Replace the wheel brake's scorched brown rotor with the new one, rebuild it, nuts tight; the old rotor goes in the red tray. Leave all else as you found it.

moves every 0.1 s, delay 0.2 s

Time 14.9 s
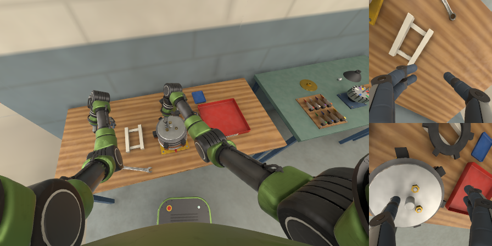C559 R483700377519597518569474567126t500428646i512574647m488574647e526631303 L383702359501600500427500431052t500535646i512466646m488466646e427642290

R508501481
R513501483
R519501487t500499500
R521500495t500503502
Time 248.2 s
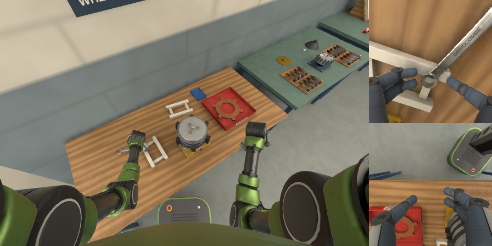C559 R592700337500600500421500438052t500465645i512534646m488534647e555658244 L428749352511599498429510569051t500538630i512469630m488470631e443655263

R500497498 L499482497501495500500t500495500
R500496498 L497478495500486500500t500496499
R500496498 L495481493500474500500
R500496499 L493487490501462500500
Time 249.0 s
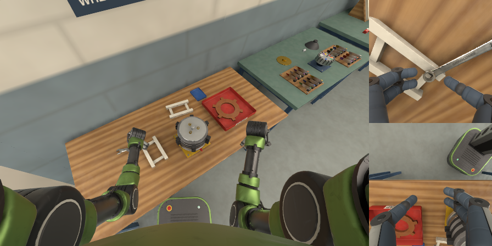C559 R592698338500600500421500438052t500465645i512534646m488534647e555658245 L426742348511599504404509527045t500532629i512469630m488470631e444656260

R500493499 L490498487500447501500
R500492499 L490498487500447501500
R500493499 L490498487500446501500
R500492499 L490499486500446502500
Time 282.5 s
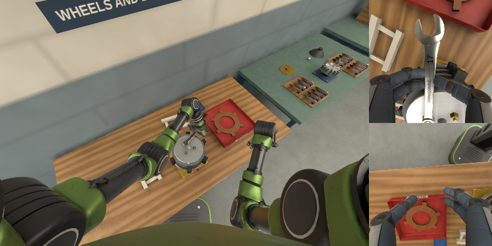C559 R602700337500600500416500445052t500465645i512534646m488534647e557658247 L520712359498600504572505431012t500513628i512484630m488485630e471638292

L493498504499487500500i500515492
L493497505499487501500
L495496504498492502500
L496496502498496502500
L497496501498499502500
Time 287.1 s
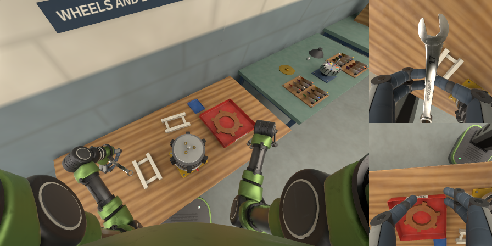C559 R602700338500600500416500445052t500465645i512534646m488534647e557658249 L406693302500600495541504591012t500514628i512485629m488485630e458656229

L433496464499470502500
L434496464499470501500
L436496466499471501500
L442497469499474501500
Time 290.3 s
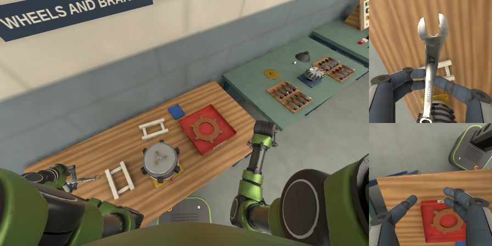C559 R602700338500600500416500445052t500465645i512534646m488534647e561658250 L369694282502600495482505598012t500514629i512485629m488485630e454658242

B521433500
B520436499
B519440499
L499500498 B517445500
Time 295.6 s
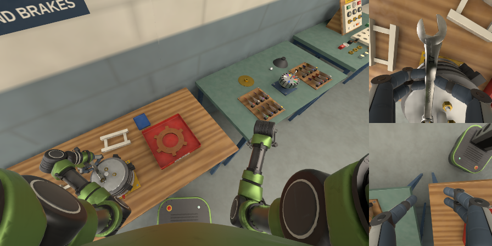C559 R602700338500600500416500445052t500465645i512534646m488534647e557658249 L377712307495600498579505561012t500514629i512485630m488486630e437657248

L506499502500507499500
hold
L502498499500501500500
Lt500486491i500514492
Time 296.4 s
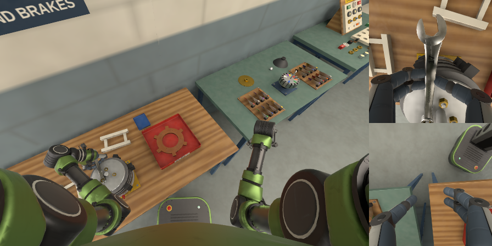C559 R602700338500600500416500445052t500465645i512534646m488534647e557658249 L379712309496600499585504552012t500514629i512485630m488486630e436657249

L494497495498493499500
L497496497497496499500
hold
L500497499498500499500
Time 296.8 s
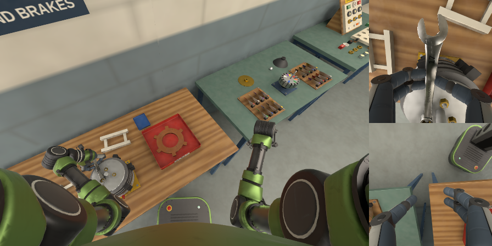C559 R602700338500600500416500445052t500465645i512534646m488534647e557658249 L378711308497600497581504558012t500514629i512485630m488486630e435657249

L500497499498500499500
L501497498
L501497498499500499500
hold
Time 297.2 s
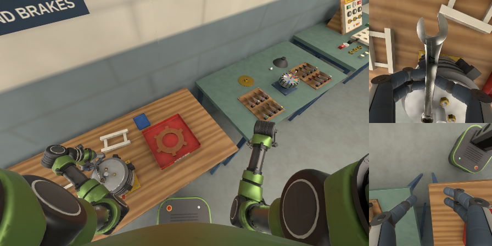C559 R602700338500600500416500445052t500465645i512534646m488534647e557658249 L378710308498600494581505558012t500514629i512485629m488486630e434657250

hold
hold
L500492499
L500485497500498500500
L496479490500488500500
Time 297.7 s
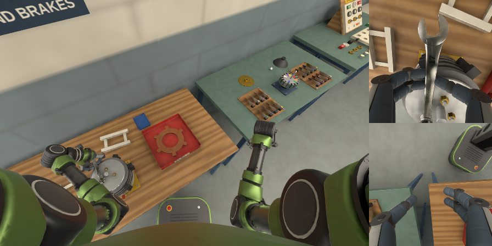C559 R602700338500600500416500445052t500465645i512534646m488534647e557658249 L378710307499600494581504558012t500514629i512485629m488486630e434657250

L492480480501477500500
L488483473501467501500
L487488468501462501500
L486491467501460502500
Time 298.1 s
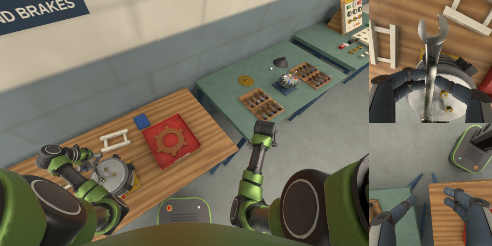C559 R602700338500600500416500445052t500465645i512534646m488534647e557658248 L376704303499600495569504573012t500514629i512485629m488486630e437657247

L486493466501459502500
L486493467501459502500
L486495468500460502500
L487502470500463502500
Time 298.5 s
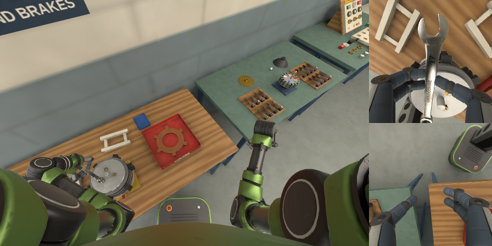C559 R602700338500600500416500446052t500465645i512534646m488534647e557658249 L372702294500600496536504593012t500514629i512485629m488486630e443658243

L489511474500468502500
L492518482500478502500
L496520489500488501500
L499515495
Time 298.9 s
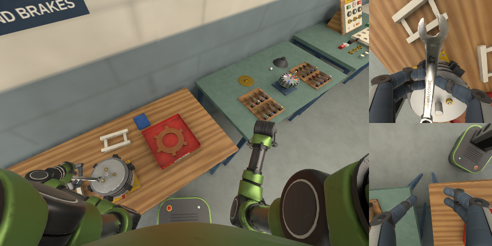C559 R602700338500600500416500445052t500465645i512534646m488534647e557658249 L367704285500600496494504600012t500514629i512485629m488486630e449658241

L500508498
L500503499
hold
hold
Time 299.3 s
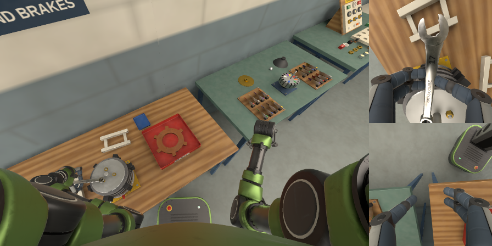C559 R602700338500600500416500445052t500465645i512534646m488534647e557658249 L367708284500600496490504599012t500514629i512485629m488486630e450658240

hold
L501502499
L502505499
L502506499
L501506499
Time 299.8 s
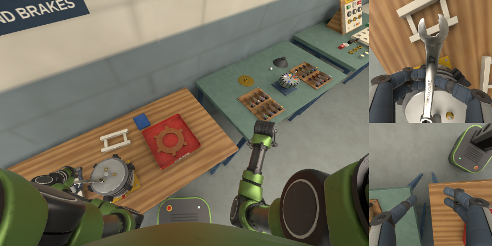C559 R602700338500600500416500445052t500465645i512534646m488534647e557658249 L367708284500600496490504599012t500514629i512485629m488486630e450658240

L501505499
L500505499
hold
hold
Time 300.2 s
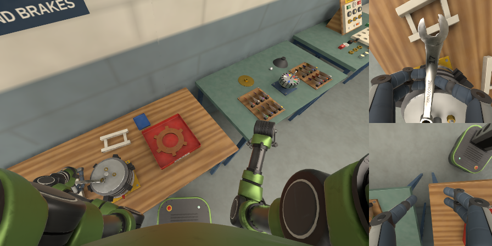C559 R602700338500600500416500445052t500465645i512534646m488534647e557658249 L367711284500600496490504599012t500514629i512485629m488486630e450658240

hold
hold
L500499503501505501500
L500499507501509501500
L500499512500515500500
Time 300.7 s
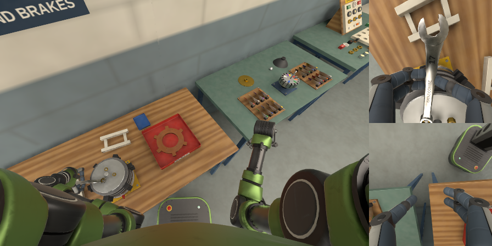C559 R602700338500600500416500445052t500465645i512534646m488534647e557658249 L367711284500600496490504599012t500514629i512485629m488486630e450658240

L501499516500518500500
L501499516500518500500
L501498514500515500500
L501498510500510500500
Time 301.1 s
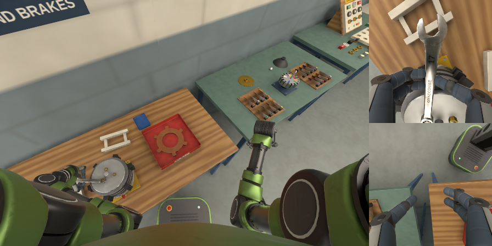C559 R602700338500600500416500445052t500465645i512534646m488534647e557658249 L367712288499600496505504600012t500514629i512485630m488486630e447658242

hold
hold
hold
hold
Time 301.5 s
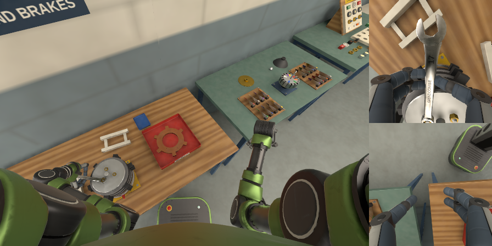C559 R602700338500600500416500445052t500465645i512534646m488534647e557658249 L367712290498600496516504599012t500514629i512485630m488486630e445658242

L500498496500495500500
L499498492500490500500m500513494
L499497491500490499500
L499496494500494497500
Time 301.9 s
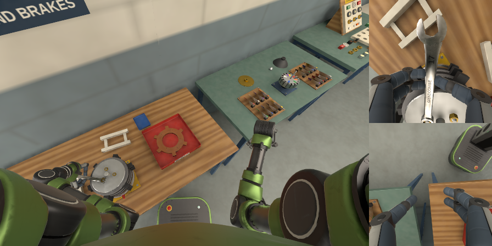C559 R602700338500600500416500445052t500465645i512534646m488534647e557658249 L367712290499600496512504599012t500514629i512485630m488486630e446658242

L499496496
L500496498500499497500
hold
L501497499500500498500
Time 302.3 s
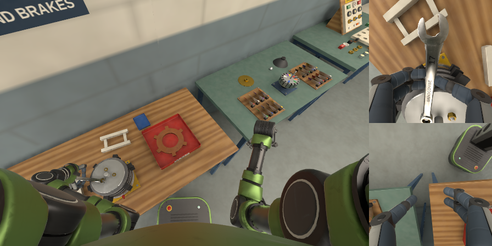C559 R602700338500600500416500445052t500465645i512534646m488534647e557658249 L367711288502600496507504600012t500514629i512485629m488486631e445658242

hold
L501498499
L501499499500500499500
Li500513493m500513492
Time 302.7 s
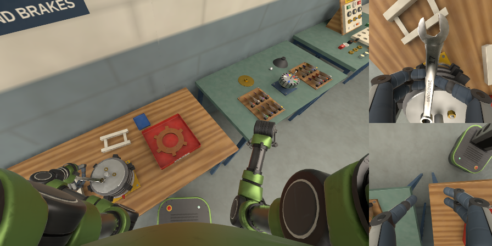C559 R602700338500600500416500445052t500465645i512534646m488534647e557658249 L367710288503600496507504600012t500514629i512485629m488486631e445658242

L501499499
hold
hold
L501494497500502500500
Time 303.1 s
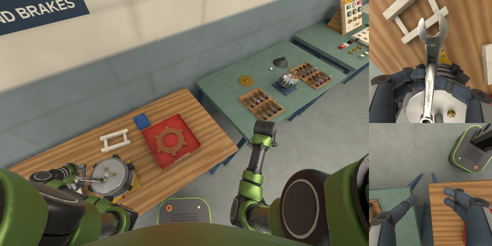C559 R602700338500600500416500445052t500465645i512534646m488534647e557658249 L367710288504600496507504600012t500514629i512485629m488486630e445658242

L500490494500506500500
L499492487500516500500
L498498479500526500500
L498505473500534500500
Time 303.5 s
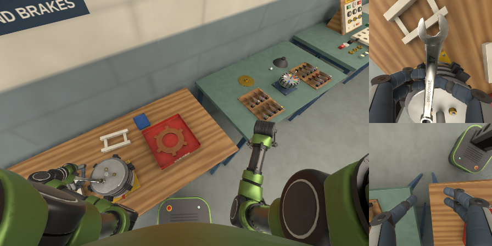C559 R602700338500600500416500445052t500465645i512534646m488534647e557658249 L367708286503600495516504599012t500514629i512485629m488486630e444658242

L497508470501538501500
L490510471501538504500
L482511473501537508500
L472512476501536513500
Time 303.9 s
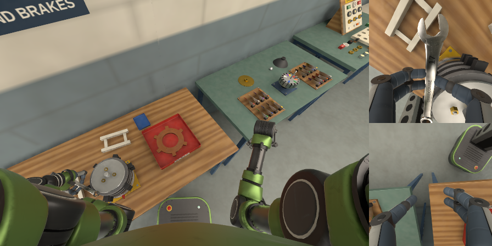C559 R602700338500600500416500445052t500465645i512534646m488534647e557658249 L366711278500600495549504587012t500514629i512485629m488486630e441658243

L466513477500535516500
L465513476498535518500
L468512475496535517500
L473511473493536516500
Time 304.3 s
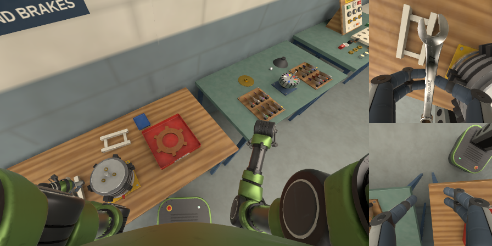C559 R602700338500600500416500445052t500465645i512534646m488534647e557658249 L355715270481598499580516558012t500514629i512485629m488486630e436657244

L478510473491537513500
L484509473490538511500
L488508472489538508500
L494507471488538505500
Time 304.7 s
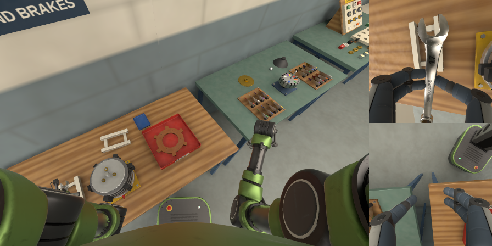C559 R602700338500600500416500445052t500465645i512534646m488534647e557658249 L348719263468595501592531526012t500514629i512485629m488486630e435657244

L499507471488538502500
L504506471488538498500
L509506470488538495500
L515506469488537492500
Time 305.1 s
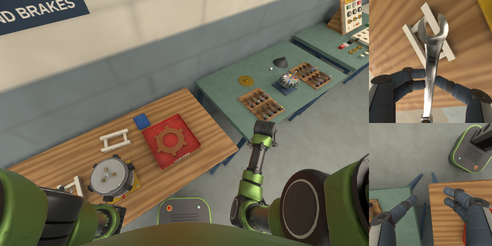C559 R602700338500600500416500445052t500465645i512534646m488534647e557658249 L346721253466594504591534477012t500514629i512485629m488486630e435657243

L521506468488537489500
L527507467490536486500
L532507467491535483500
L534509467493533483500
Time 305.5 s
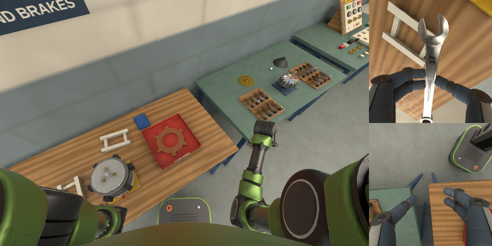C559 R602700338500600500416500445052t500465645i512534646m488534647e557658249 L352723244476597504580522443012t500514629i512485629m488486630e436657243

L532511467494533484500
L522517468496535489500
L512524469498536493500
L504536472499534497500
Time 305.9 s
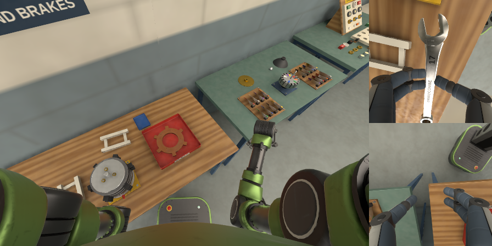C559 R602700338500600500416500445052t500465645i512534646m488534647e557658249 L362728233496600502551504414012t500514629i512485629m488486630e440658242

L500548477499529499500
L500558485499519500500
L500560492
L500551497
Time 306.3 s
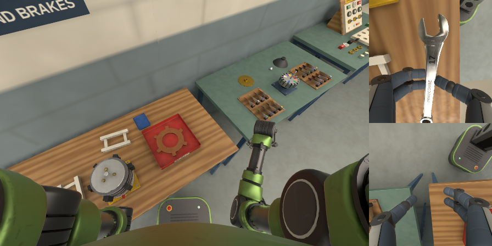C559 R602700338500600500416500445052t500465645i512534646m488534647e557658249 L363743226499600503524503403012t500514629i512485629m488486630e441658242

L500537499500501501500
L500521500
hold
hold
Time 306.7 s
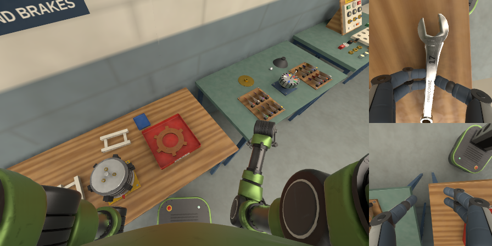C559 R602700338500600500416500445052t500465645i512534646m488534647e557658249 L363755225498600502522503403012t500514629i512485629m488486630e436657242

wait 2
L500500499t500489493i500510495m500510494
Lt500496498i500504499m500504499
Lt500501500i500499500m500499500
Lt500502500i500498500m500498500
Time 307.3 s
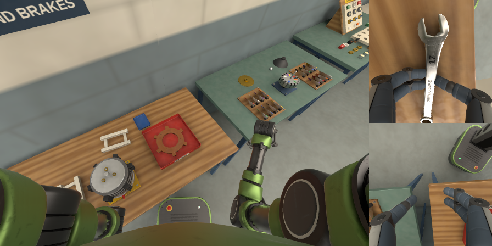C559 R602700338500600500416500445052t500465645i512534646m488534647e557658249 L363756226498600502522503403012t500515629i512485629m488486630e435657242

L501496499t500503500i500497500m500497500
L501493499t500504499i500496499m500496499
L501487499t500512500i500488500m500488500
L501480499t500519507i500481508m500481506
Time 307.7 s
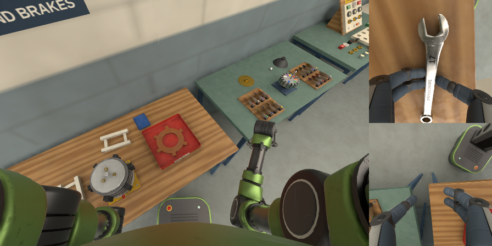C559 R602700338500600500416500445052t500465645i512534646m488534647e557658249 L362755226498600502522503403018t500518629i512482630m488483631e435657242

L501465499t500517508i500486507m500483508
L500449498t500511507i500489507
L500431489t500505503m500495503
L502421478
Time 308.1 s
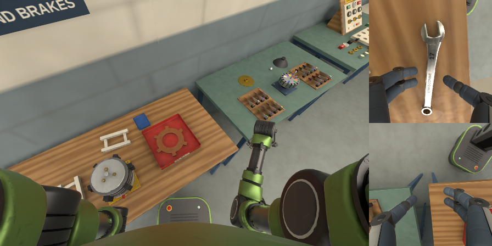C559 R602700338500600500416500445052t500465645i512534646m488534647e557658249 L363746225498600502522503403056t500537636i512465637m488464638e440658242

L503423466
L503433461
L502454465
L501473473
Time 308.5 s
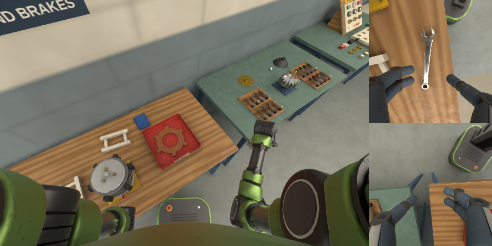C559 R602700338500600500416500445052t500465645i512534646m488534647e557658249 L363725219498600503522503403060t500539637i512462639m488462639e445658242

L501488484
hold
hold
L500500498
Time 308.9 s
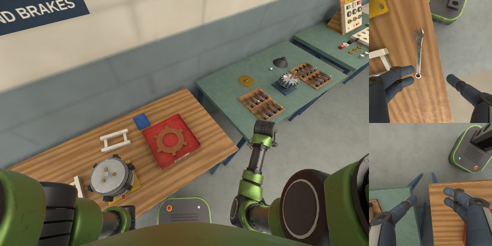C559 R602700338500600500416500445052t500465645i512534646m488534647e557658249 L363716211498600503522503403060t500539637i512462639m488462639e445658242

hold
hold
hold
hold
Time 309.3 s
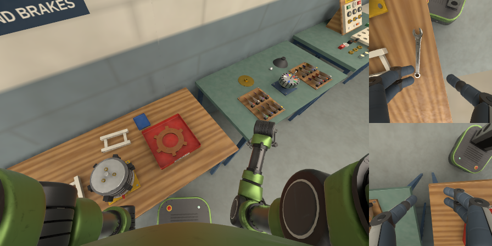C559 R602700338500600500416500445052t500465645i512534646m488534647e557658249 L363716211498600502522503403060t500539637i512462639m488462639e445658242

hold
hold
hold
hold
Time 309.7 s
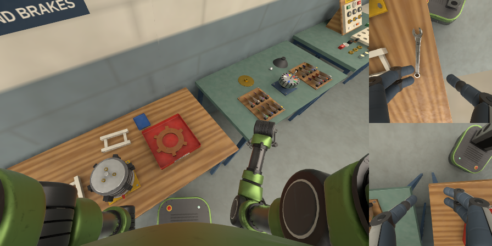C559 R602700338500600500416500445052t500465645i512534646m488534647e557658249 L363716211498600502522503403060t500539637i512462639m488462639e445658242

done
